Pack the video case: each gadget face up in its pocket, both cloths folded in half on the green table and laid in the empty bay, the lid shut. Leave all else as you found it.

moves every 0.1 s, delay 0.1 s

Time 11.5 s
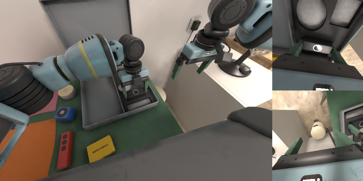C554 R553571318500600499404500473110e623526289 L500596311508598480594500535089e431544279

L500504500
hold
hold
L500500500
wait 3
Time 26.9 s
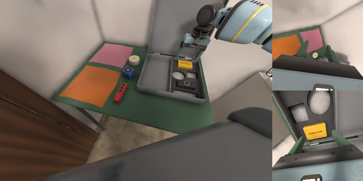C554 R573586367500600501403500523093e612532299 L438506366492578562567458562059e420500268

R450493510504490501500e474495514
R445501510504489501500e469498516
R445500510504490500500
R444501510504490500500
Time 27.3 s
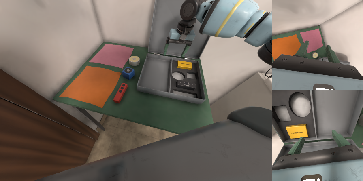C554 R552584371499600506400498509093e601530306 L439507366492578562567458561059e420501268

R445500511505490500500
R445500511505489501500
R445500510505489500503e458499509
R445500510505490500500e453497508
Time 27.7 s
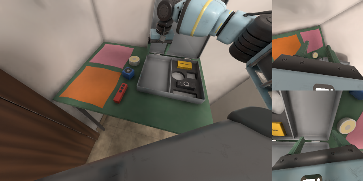C554 R528584376497599512400498493093e584530312 L438507366492578562567458562059e419501268

R444499510505490500500
R446501510505490500500
R450507509504491499500
R465514507503493499500
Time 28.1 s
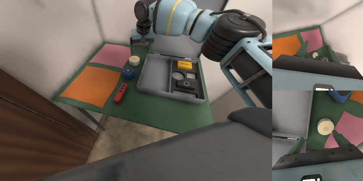C554 R505584380495598518402499478096e562530314 L438507366492578562567458562059e420500268

R482520504
R496514502501499500500
R500505500
hold
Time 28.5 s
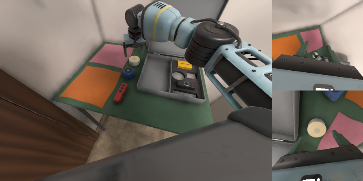C554 R497590381495598520404500473096e550534313 L438507366492578562567458562059e420500268

R500500500
hold
hold
hold
R501510500500500500493
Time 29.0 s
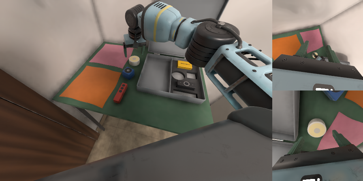C554 R497590381495598520404500473096e551535313 L438507366492578562567458562059e420500268

R501520500500500500488
R501524500
R500521500
R500512500
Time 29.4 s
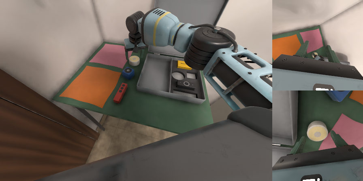C554 R498597381495598520404500473084e551538313 L438507366492578562567458562059e420500268

hold
R500500500
R500500500500500500481
R500500500
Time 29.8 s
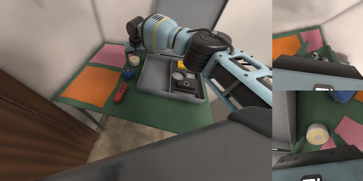C554 R498600381495598520404500473084e551540313 L438507366492578562567458562059e420500268

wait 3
R500500500500500500494
hold
hold
R500487500e501491501
R501474499e506483500
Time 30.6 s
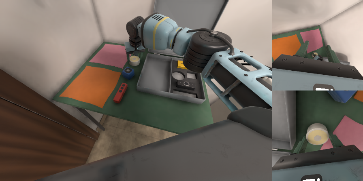C554 R498600381495598520404500473070e551540313 L438507366492578562567458562059e420500268

R507462495500499500500e516477501
R516460491500496500500
R530473484500493500500
R542490477499491500500
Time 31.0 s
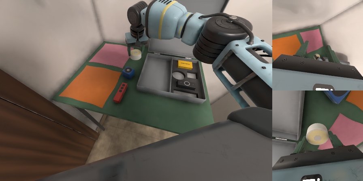C554 R501585379494598520404501471070e558531313 L438506366492578562567458562059e420500267

R548499475499490500500
R548500474499489500500
R547501473499489500500e558500485
R547501474499489500500e553499482
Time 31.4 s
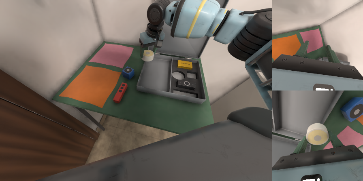C554 R520582369491598519410500457070e585529311 L438506366492578562567458561059e420500267

R547501474499489500500e550501479
R547500474499489500500e549504475
R547501474500489500500e547503472
R547501475500490500500
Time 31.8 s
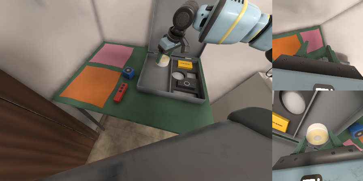C554 R540582358488598517418500443070e608530302 L438506366492578562567458562059e420500267

R545505476500490500500
R540511478500491500500
R526518486500494499500
R512521494499497499500
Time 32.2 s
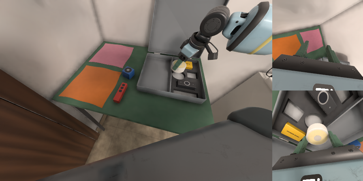C554 R559584347485598515427500431070e625532288 L438506366492578562567458562059e420500267

R503515498
R501505500500500500500
hold
hold
